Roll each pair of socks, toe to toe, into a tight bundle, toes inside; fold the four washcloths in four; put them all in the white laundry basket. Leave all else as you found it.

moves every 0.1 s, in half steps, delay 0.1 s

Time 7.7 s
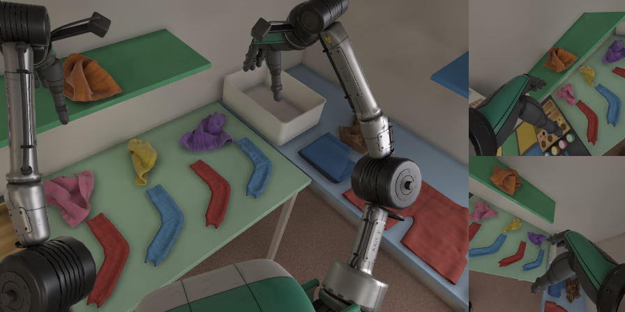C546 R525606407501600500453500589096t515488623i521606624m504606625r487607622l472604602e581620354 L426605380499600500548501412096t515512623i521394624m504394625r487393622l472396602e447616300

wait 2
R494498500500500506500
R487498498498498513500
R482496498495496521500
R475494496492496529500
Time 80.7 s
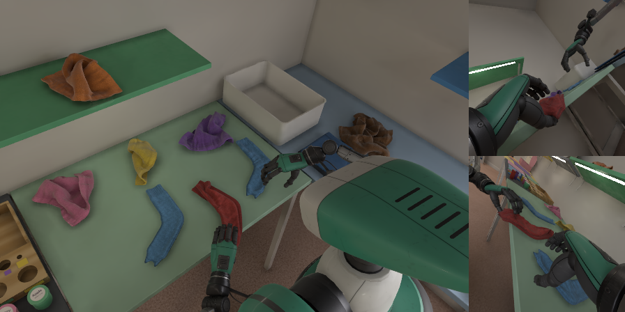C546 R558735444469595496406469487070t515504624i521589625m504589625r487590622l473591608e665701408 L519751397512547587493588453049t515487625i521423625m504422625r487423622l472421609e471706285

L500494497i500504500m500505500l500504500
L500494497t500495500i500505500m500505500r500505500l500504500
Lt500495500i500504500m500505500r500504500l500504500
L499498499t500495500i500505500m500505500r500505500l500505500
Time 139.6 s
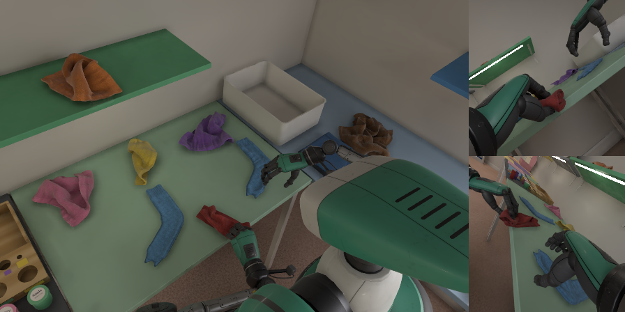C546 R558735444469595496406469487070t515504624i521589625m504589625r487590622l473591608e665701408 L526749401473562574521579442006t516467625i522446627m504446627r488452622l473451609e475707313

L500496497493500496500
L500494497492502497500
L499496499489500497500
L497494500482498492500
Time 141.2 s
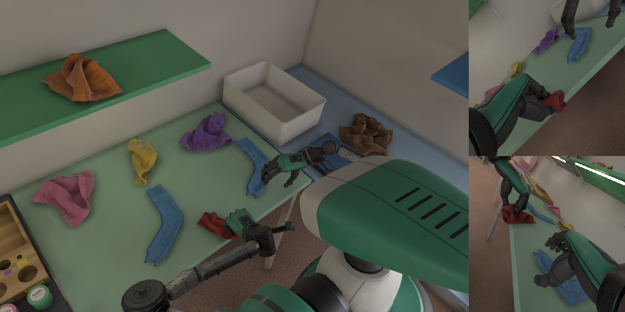C546 R558735444469595496406469487070t515504624i521589625m504589625r487590622l473591608e665701408 L525743401493598518541519411006t516468625i522447626m504447626r488453622l473451609e470695319

L497492506469494485500
L498492507471494486500
L498492507471494486500
L496492507471494486500
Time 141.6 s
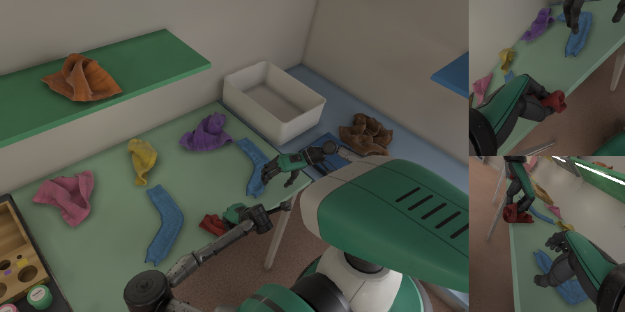C546 R558735444469595496406469487070t515504624i521589625m504589625r487590622l473591608e665700408 L525742402504600496546495411005t516468625i522447626m504447626r488453622l473451609e471693324

L496492507471494486500
L497494508472492485500e510490526
L494498508474492486500
L494498508475494485500
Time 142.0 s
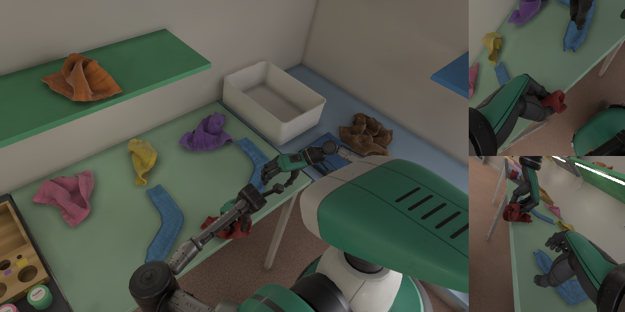C546 R558735444469595496406469487070t515504624i521589625m504589625r487590622l473591608e665701408 L525740402515596475549471418005t516468625i522447626m504448626r488453622l473451609e474691329

L494500508477494484500
L494500508477492484500
L493500510477492484500
L494500511475492485500
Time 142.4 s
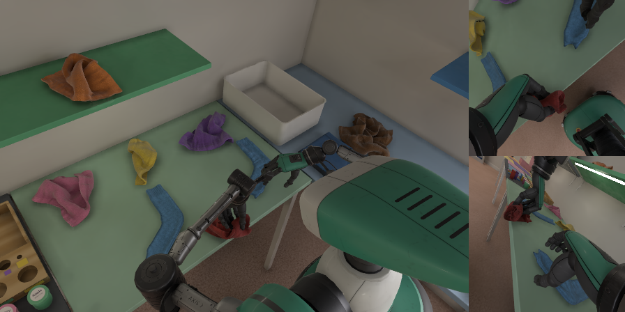C546 R558735444469595496406469487070t515504624i521589625m504589625r487590622l473591608e665701408 L524740404528587460548451427005t516468625i522447626m504448626r488453622l473451609e476691333

L495502510475494485500
L494502508477494484500
L493502507478492485500
L491502508485492490500
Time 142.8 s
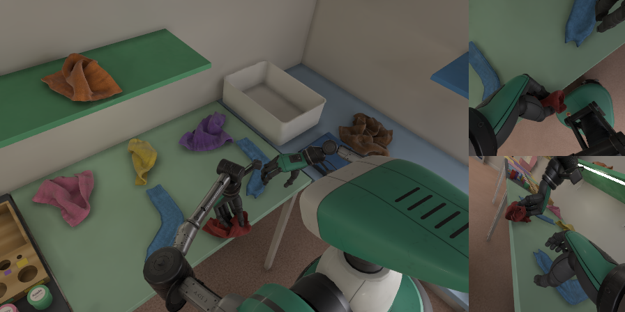C546 R558735444469595496406469487070t515504624i521589625m504589625r487590622l473591608e665701408 L523740405541574447544433440005t516468625i522447626m504448626r488453622l473451609e480692338

L491504508492494494500
L493506510494494497500
L491506511496494498500
L491506511497494497500
